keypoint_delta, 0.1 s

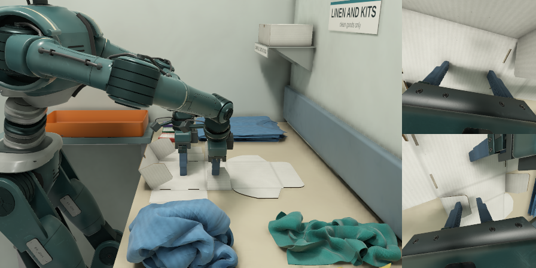R 41 400 1034, -1 90 44, -3 -44 90, 34. L -53 440 1137, 1 100 0, -2 0 100, 90. Base. Camera 455, 0 28 96, 100 0 0

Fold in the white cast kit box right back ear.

R501527499500492525500488513 L500511500500501494500499503
